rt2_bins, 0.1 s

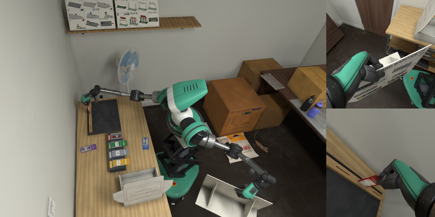R 644 -616 131, -2 -25 -97, 98 -20 4, 0, tips 15 42 125, 17 52 125, 6 44 70, -10 41 62, -22 40 56. L -16 624 228, 4 -56 -83, -83 -47 28, 0, tips 15 -40 124, 21 -52 126, 4 -52 125, -12 -50 122, -27 -47 108. Base. Camera 771 893 1553, -37 -60 -71, -88 46 7

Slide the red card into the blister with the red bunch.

0 128 128 133 128 128 128 255 128 128 128 129 127 128 128 128 128 128 128 128 128 128 128 128 128 128 128 128 128 255 128 128 128 128 128 128 128 128 128 128 128 128 128 128 128 128 128 128
